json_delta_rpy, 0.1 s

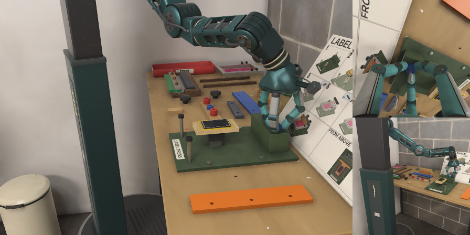R 253 -555 77, 1 0 -100, -92 38 -1, 18, tips 0 -18 150, 13 8 150, -16 9 150. Base. Camera -252 -1122 412, 35 85 -39, 92 -40 -4

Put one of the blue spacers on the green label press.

{"arm": {"position": {"x": -0.1, "y": 0.0, "z": 0.3}, "grip": 0.13, "middle": {"middle_x": -0.9, "middle_y": 0.7, "middle_z": -0.6}}}
